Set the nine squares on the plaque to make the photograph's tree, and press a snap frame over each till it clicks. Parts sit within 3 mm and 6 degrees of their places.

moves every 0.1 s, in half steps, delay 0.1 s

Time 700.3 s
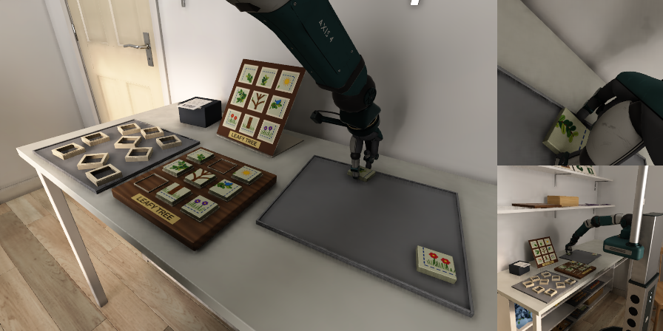C530 R573583390508599491575500567032t514515624i515581625m507543571e487484332

R499492498m500500497
R495492494m500501498
R493492490t500505499i500495500
R490500490
R491508492499498498500
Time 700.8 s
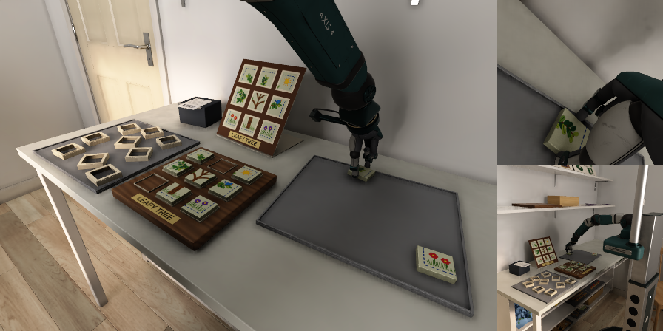C530 R572582389508599491575500567030t515516624i515578625m507544567e487480332

R494510495490480490500
R493508500479458476500
R488508501469438456500
R486510501465428439500
R487510500469438438500
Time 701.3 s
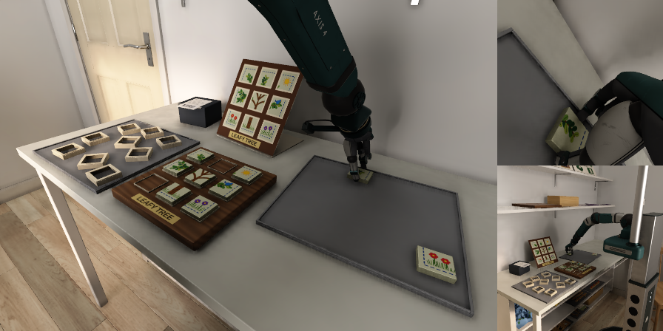C530 R571583388529594483555498584029t515517624i515578625m507544567e487476333

R490508500478454447500
R494504499489476468500
hold
R502500499499498498500
hold
